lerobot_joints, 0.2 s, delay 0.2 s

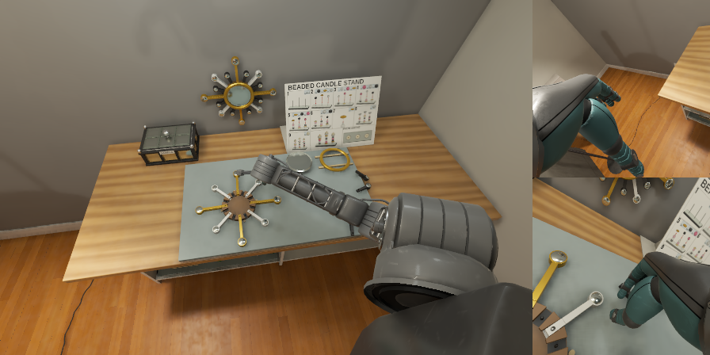R joints -13 30 14 102 -3 -82 71, 395 -569 67, 1 0 -100, 24 -97 0, 10, tips 15 29 124, 16 64 125, 6 44 74, -10 40 66. L joints 77 37 -58 111 53 -100 60, 548 119 442, 0 0 -100, -100 0 0, 96, tips 15 12 123, 21 -106 124, 4 -106 125, -13 -107 122. Torso joints 541. Base. Head -68 54. Camera 188 -68 816, 22 -55 -81, -93 -38 0
{"right_j1.pos": -13.2, "right_j2.pos": 30.2, "right_j3.pos": 14.5, "right_j4.pos": 102.4, "right_j5.pos": -2.6, "right_j6.pos": -82.0, "right_j7.pos": 71.5, "right_grip.pos": 11, "right_thumb_x.pos": 15.2, "right_thumb_y.pos": 28.5, "right_thumb_z.pos": 124.3, "right_index_x.pos": 15.6, "right_index_y.pos": 64.4, "right_index_z.pos": 125.2, "right_middle_x.pos": 6.1, "right_middle_y.pos": 43.6, "right_middle_z.pos": 74.4, "right_ring_x.pos": -10.0, "right_ring_y.pos": 40.4, "right_ring_z.pos": 66.5, "left_j1.pos": 76.6, "left_j2.pos": 37.3, "left_j3.pos": -58.3, "left_j4.pos": 111.5, "left_j5.pos": 53.0, "left_j6.pos": -99.6, "left_j7.pos": 59.8, "left_grip.pos": 100, "left_thumb_x.pos": 15.0, "left_thumb_y.pos": 12.0, "left_thumb_z.pos": 123.1, "left_index_x.pos": 21.1, "left_index_y.pos": -105.6, "left_index_z.pos": 124.2, "left_middle_x.pos": 4.0, "left_middle_y.pos": -106.2, "left_middle_z.pos": 125.3, "left_ring_x.pos": -12.6, "left_ring_y.pos": -106.9, "left_ring_z.pos": 121.5, "t1.pos": 540.6, "forward.pos": 0.0, "left.pos": 0.0, "turn_left.pos": 0.0, "pan.pos": -67.9, "tilt.pos": 53.8}

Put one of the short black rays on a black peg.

{"right_j1.pos": -9.6, "right_j2.pos": 29.0, "right_j3.pos": 18.6, "right_j4.pos": 95.2, "right_j5.pos": -5.4, "right_j6.pos": -85.1, "right_j7.pos": 77.2, "right_grip.pos": 11, "right_thumb_x.pos": 15.0, "right_thumb_y.pos": 28.2, "right_thumb_z.pos": 123.5, "right_index_x.pos": 15.4, "right_index_y.pos": 64.6, "right_index_z.pos": 125.2, "right_middle_x.pos": 6.0, "right_middle_y.pos": 43.9, "right_middle_z.pos": 74.1, "right_ring_x.pos": -10.0, "right_ring_y.pos": 40.5, "right_ring_z.pos": 66.5, "left_j1.pos": 76.6, "left_j2.pos": 37.3, "left_j3.pos": -58.3, "left_j4.pos": 111.5, "left_j5.pos": 53.0, "left_j6.pos": -99.6, "left_j7.pos": 59.8, "left_grip.pos": 100, "left_thumb_x.pos": 15.0, "left_thumb_y.pos": 12.0, "left_thumb_z.pos": 123.1, "left_index_x.pos": 21.1, "left_index_y.pos": -105.6, "left_index_z.pos": 124.2, "left_middle_x.pos": 4.0, "left_middle_y.pos": -106.2, "left_middle_z.pos": 125.3, "left_ring_x.pos": -12.6, "left_ring_y.pos": -106.9, "left_ring_z.pos": 121.5, "t1.pos": 540.6, "forward.pos": -0.1, "left.pos": 0.0, "turn_left.pos": 0.0, "pan.pos": -67.8, "tilt.pos": 53.8}
